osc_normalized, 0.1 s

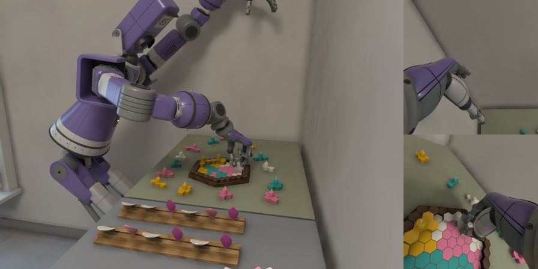R 553 -194 844, 2 0 -100, 94 35 2, 12, tips 15 32 125, 24 59 126, 6 60 125, -10 42 61. L 634 136 1399, 22 -21 -95, -96 -22 -17, 96, tips 15 12 123, 21 -106 124, 4 -106 125, -13 -107 122. Base. Camera 507 -1272 1251, -8 96 -27, 100 9 1

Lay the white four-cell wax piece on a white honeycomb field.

[0.000, 0.000, 0.018, 0.000, 0.000, 0.000, 0.58, 0.000, -0.010, 0.000, -0.001, 0.029, -0.001, 0.000, 0.023, 0.000, 0.000, -0.007, 0.012, 0.000, 0.000, 0.000, 0.000, 0.000, 0.000, -1.00, 0.000, 0.000, 0.000, 0.000, 0.000, 0.000, 0.000, 0.000, 0.000, 0.000, 0.000, 0.000, 0.000, 0.000, 0.000]
